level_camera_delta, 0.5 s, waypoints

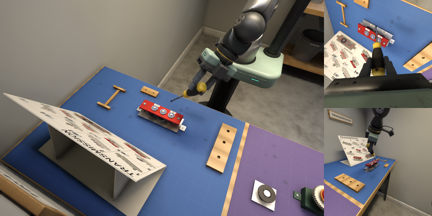R 136 437 426, -49 85 -22, 87 49 -5, 33. Camera 1496, 4 79 61, 100 -5 0

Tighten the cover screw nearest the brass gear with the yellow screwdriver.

R466456486456537470490
